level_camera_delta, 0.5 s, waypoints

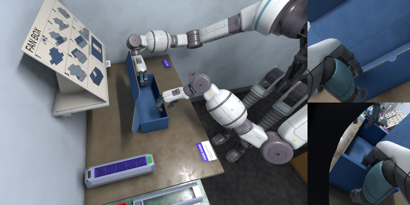R -93 775 800, 2 99 -12, 23 -12 -97, 34, tips 21 31 153, 30 85 154, 6 86 154. L 46 740 545, -24 97 3, 95 23 22, 34, tips 21 -31 153, 30 -85 154, 5 -86 154. Base. Camera 846, -2 79 61, 100 3 0

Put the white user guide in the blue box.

R511397507500513499501t500500500i500500500 L544439462500500490501t500500500i500499500 B500500500
